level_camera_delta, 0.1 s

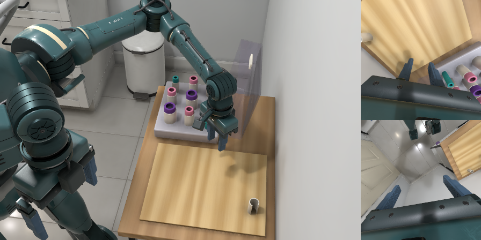R -185 598 391, 0 100 0, 52 0 85, 110. L 101 927 815, 0 100 0, -56 0 83, 39. Base. Camera 1040, 0 72 70, 100 0 0

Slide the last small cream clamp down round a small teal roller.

R500500500 L527509452500476500500 B500500500
